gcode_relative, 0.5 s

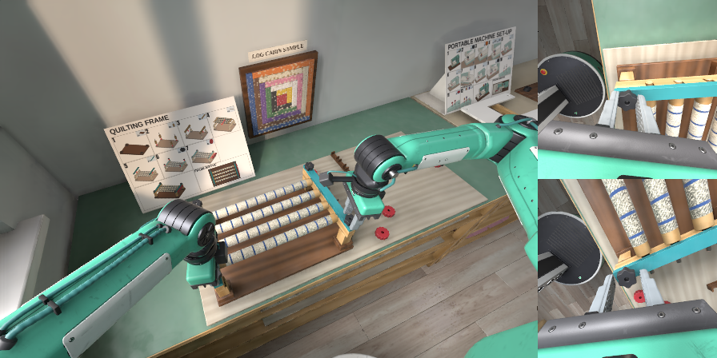R 433 -259 156, 3 5 -100, 82 -57 0, 38. L 556 82 154, 0 0 -100, 83 -56 0, 26. Base. Camera 296 112 709, 52 -42 -75, -67 -74 -5

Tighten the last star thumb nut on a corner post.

T1 G91 G1 X0.8 Y0.3 Z46.3 A-0.3 B0.8 C-11.7 S38.0
T2 G91 G1 X0.0 Y0.0 Z0.0 A0.0 B0.0 C0.0 S0.2
